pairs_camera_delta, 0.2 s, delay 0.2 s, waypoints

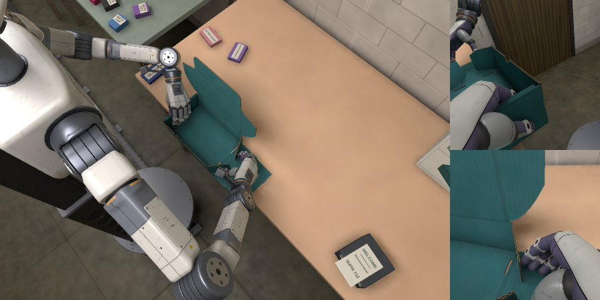R 31 44 1156, -40 -16 90, 73 -66 21, 55, tips 15 12 125, 21 82 125, 4 82 126, -12 82 121, -28 85 109. L -200 -123 1264, -20 67 71, -46 -71 54, 3, tips 19 -55 122, 21 -75 125, 4 -70 125, -13 -66 121, -27 -68 109. Camera 1933, -7 -38 -92

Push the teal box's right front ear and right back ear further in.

R: position x=-28 y=-27 z=+25 rotation rx=-5.0 ry=+4.2 rz=-1.0 thumb thumb_x=+0 thumb_y=+0 thumb_z=+0 index index_x=+0 index_y=-1 index_z=+0 middle middle_x=+0 middle_y=+0 middle_z=+0 ring ring_x=+0 ring_y=+0 ring_z=+0 little little_x=+0 little_y=+1 little_z=+0 | L: position x=-1 y=+3 z=+10 rotation rx=-0.8 ry=-3.9 rz=+1.4 grip=-3 thumb thumb_x=-1 thumb_y=-16 thumb_z=-8 index index_x=+0 index_y=+13 index_z=-2 middle middle_x=+0 middle_y=+5 middle_z=-1 ring ring_x=+0 ring_y=+1 ring_z=+0 little little_x=-1 little_y=+0 little_z=+0
